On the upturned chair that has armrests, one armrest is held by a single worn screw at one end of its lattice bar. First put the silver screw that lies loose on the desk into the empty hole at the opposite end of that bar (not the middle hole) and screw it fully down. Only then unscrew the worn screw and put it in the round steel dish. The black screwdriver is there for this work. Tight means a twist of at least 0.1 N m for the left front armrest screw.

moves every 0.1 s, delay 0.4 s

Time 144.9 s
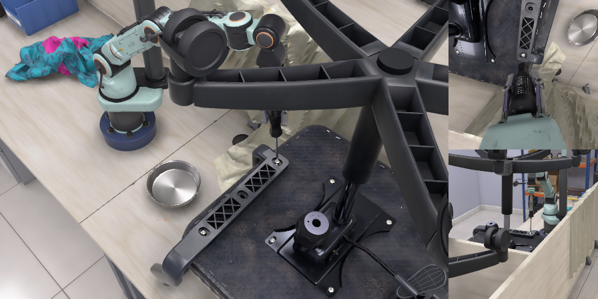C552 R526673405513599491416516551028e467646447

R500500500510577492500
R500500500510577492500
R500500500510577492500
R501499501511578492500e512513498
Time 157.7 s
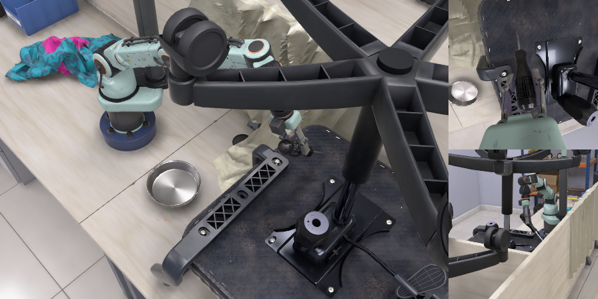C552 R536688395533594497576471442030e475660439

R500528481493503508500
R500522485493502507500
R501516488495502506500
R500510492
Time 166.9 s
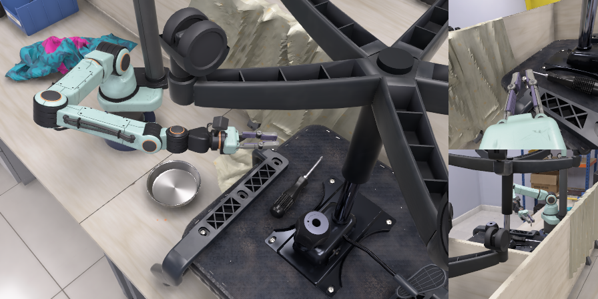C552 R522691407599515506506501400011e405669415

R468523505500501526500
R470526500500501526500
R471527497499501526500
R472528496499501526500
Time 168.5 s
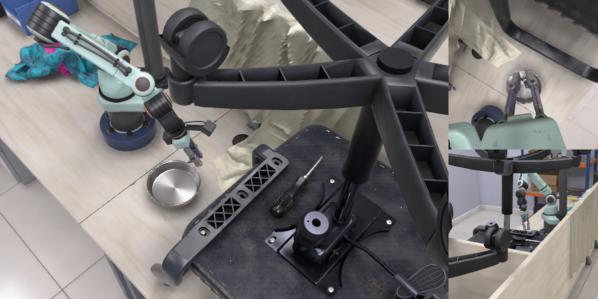C552 R481722414529596502501502400011e416639437

R485555517499495509500e521532467
R491545511499497506500
R496529505
R498515502
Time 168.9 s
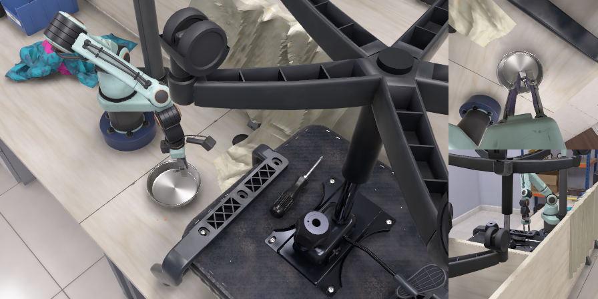C552 R472740419507600501505500400011e424645429

hold
hold
hold
R501504500
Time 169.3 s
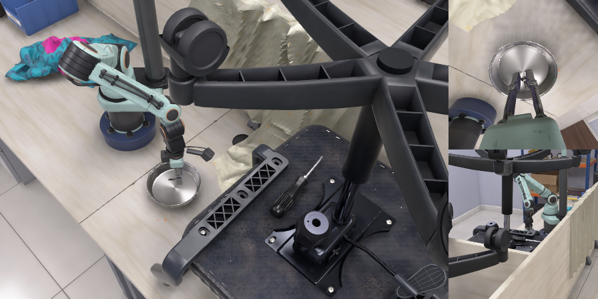C552 R469753422500600500509500400011e428652422

R501508500
R500513500
R500516500
R500515500
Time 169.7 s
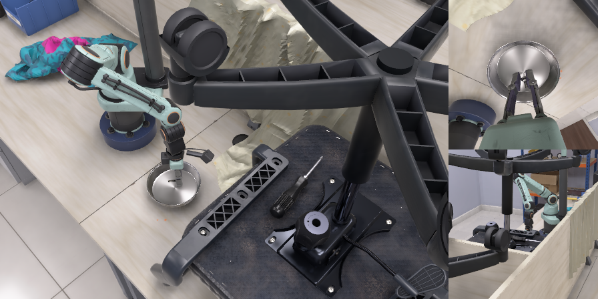C552 R469755423500600500509500400011e429653421

R500512500
R500508500
hold
hold
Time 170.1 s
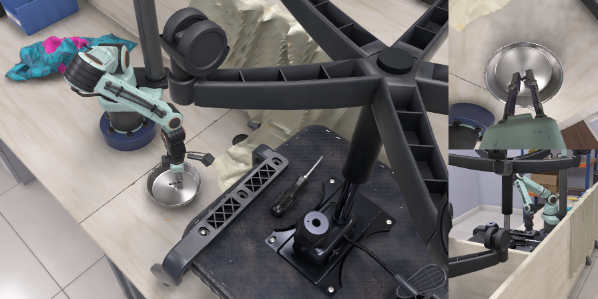C552 R469759423500600500509500400011e431657419

hold
hold
hold
R500501500
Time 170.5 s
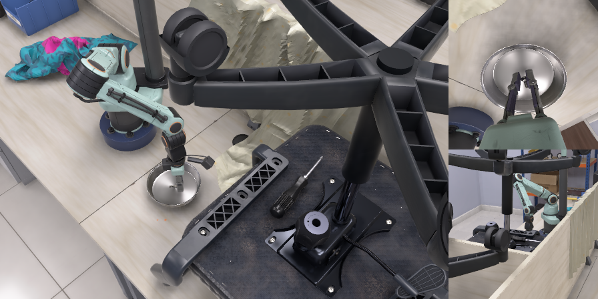C552 R469761423500600500509500400011e431658418

R500503500
R500504500
R500504500
R500504500
R500504500
R500504500
R500500500
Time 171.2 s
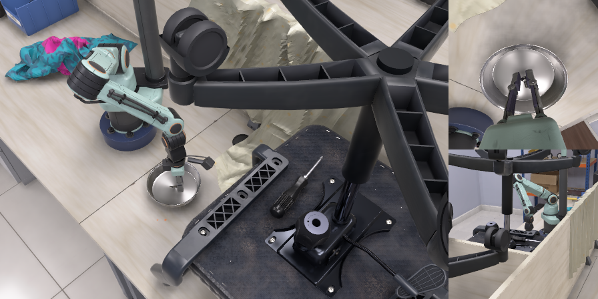C552 R469762423500600500509500400011e431659417

hold
hold
hold
hold
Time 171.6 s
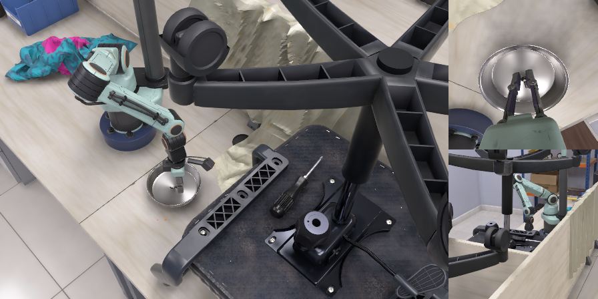C552 R469763422500600500509500400011e432659417

hold
R500500500500500500521
hold
hold
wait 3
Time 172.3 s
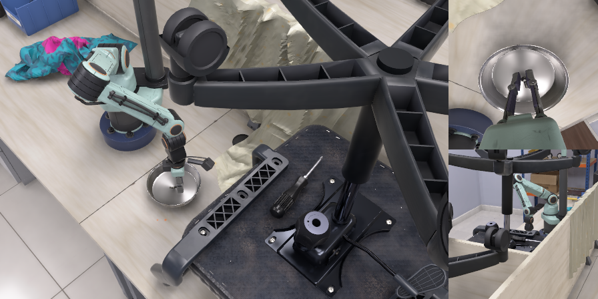C552 R469763422500600500509500400014e432659417

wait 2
R500498500
R500495500
R500489500
R500480500
R500470500
R500460500
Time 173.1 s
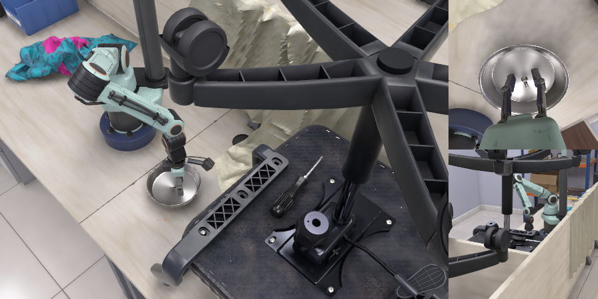C552 R469762423500600500509500400032e431659417

R500453500
R499450500
R499453500
R500461500e488476529
